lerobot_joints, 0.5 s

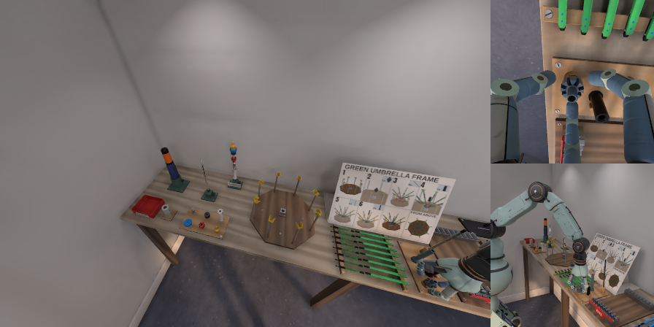R joints 45 45 93 10 37 -28, 361 -385 31, 0 1 -100, 91 -42 0, 47, tips 0 -32 146, 27 16 146, -27 16 146. Torso joints 271. Base. Camera 54 230 740, 72 18 -67, 24 -97 0
{"j1.pos": 44.7, "j2.pos": 44.5, "j3.pos": 93.5, "j4.pos": 10.2, "j5.pos": 36.9, "j6.pos": -27.6, "grip.pos": 33, "thumb_x.pos": 0.0, "thumb_y.pos": -32.0, "thumb_z.pos": 146.4, "index_x.pos": 27.0, "index_y.pos": 15.6, "index_z.pos": 146.5, "middle_x.pos": -27.1, "middle_y.pos": 15.6, "middle_z.pos": 146.5, "t1.pos": 271.5, "forward.pos": 0.0, "left.pos": 0.0, "turn_left.pos": 0.0}

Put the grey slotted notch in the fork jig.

{"j1.pos": 44.7, "j2.pos": 44.7, "j3.pos": 93.4, "j4.pos": 10.2, "j5.pos": 36.7, "j6.pos": -27.7, "grip.pos": 27, "thumb_x.pos": 0.0, "thumb_y.pos": -28.0, "thumb_z.pos": 146.3, "index_x.pos": 23.0, "index_y.pos": 13.6, "index_z.pos": 146.5, "middle_x.pos": -23.1, "middle_y.pos": 13.6, "middle_z.pos": 146.5, "t1.pos": 271.5, "forward.pos": -0.1, "left.pos": -0.2, "turn_left.pos": 0.0}
